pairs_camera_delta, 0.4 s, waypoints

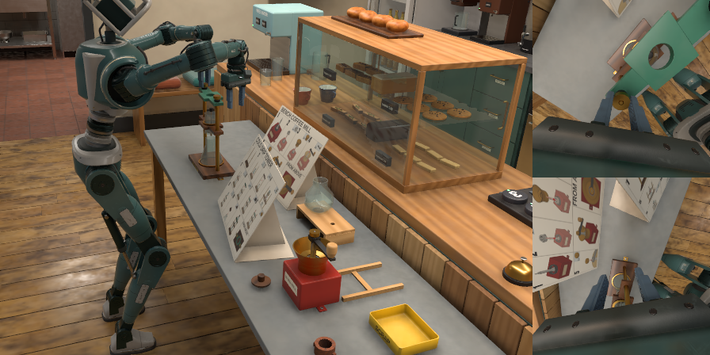R -115 -277 2152, -3 91 41, -70 27 -66, 47. L -257 -390 2380, -3 91 42, -63 31 -72, 27. Base. Camera 982, 3 -91 -42

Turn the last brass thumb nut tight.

R: position x=+0 y=+0 z=+0 | L: position x=+0 y=+1 z=+0 rotation rx=-0.1 ry=+2.9 rz=+1.3 grip=+11 | base forward=+0 left=+0 turn_left=+0.0
